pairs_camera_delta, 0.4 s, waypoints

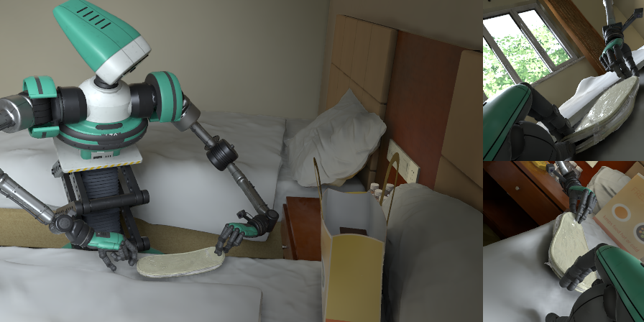R -358 305 1444, 25 88 41, 92 -34 18, 37, tips 15 21 125, 15 72 126, 3 74 125, -10 40 66, -22 39 60. L -69 284 1524, -57 75 -33, 39 60 69, 0, tips 13 -35 125, 20 -51 125, 6 -50 126, -10 -43 56, -22 -42 50. Camera 819, 5 -94 -34

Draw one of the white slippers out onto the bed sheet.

R: position x=+10 y=-12 z=+1 rotation rx=+3.6 ry=+7.4 rz=-11.5 thumb thumb_x=+0 thumb_y=+1 thumb_z=+0 index index_x=-1 index_y=+0 index_z=+0 middle middle_x=+0 middle_y=+0 middle_z=+0 ring ring_x=+0 ring_y=+0 ring_z=+0 little little_x=+0 little_y=+0 little_z=-1 | L: position x=+0 y=+3 z=+1 rotation rx=-3.6 ry=-1.3 rz=+3.0 grip=-1 thumb thumb_x=+6 thumb_y=-33 thumb_z=-15 index index_x=+0 index_y=+14 index_z=-7 middle middle_x=-2 middle_y=+16 middle_z=-10 ring ring_x=+0 ring_y=+1 ring_z=+0 little little_x=+0 little_y=+0 little_z=+0
